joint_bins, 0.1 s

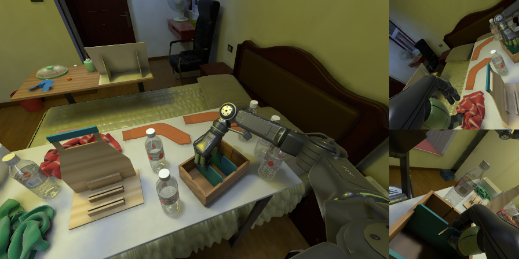R joints 55 44 -60 76 111 -84 -88, 454 -196 886, -5 13 -99, -35 93 14, 0, tips 15 41 124, 23 54 125, 6 53 126, -10 43 56, -22 42 51. L joints 100 55 -69 64 110 -84 -37, 563 342 1218, 9 -9 -99, -62 78 -13, 23, tips 15 -28 124, 24 -65 126, 6 -66 126, -10 -41 66, -22 -39 59. Torso joints 459. Base. Camera 102 -28 1433, 69 -25 -68, -34 -94 0

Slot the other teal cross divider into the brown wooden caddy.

128 128 128 128 128 128 128 0 126 112 137 130 136 132 129 137 134 128 128 128 128 128 128 128 128 128 128 128 128 128 61 128 128 128 128 128 128 128 128 128 128 128 128 128 128 128 128 128 128 128
